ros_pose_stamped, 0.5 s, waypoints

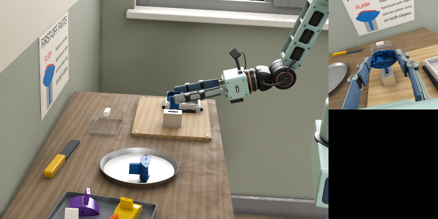R 447 -301 928, 95 16 -27, 17 -99 -1, 61. Base. Camera 215 1124 1427, 18 -92 -36, -98 -21 5
pose: {position: {x: 0.4470, y: -0.3011, z: 0.9277}, orientation: {x: -0.794, y: -0.065, z: -0.602, w: 0.053}}
gripper: {position: 0.0608}
base: {forward: 0.0000, left: 0.0000, turn_left: 0.000}

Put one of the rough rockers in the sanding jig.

pose: {position: {x: 0.4516, y: -0.2979, z: 0.9182}, orientation: {x: -0.793, y: -0.069, z: -0.603, w: 0.054}}
gripper: {position: 0.0513}
base: {forward: -0.0001, left: -0.0002, turn_left: 0.000}
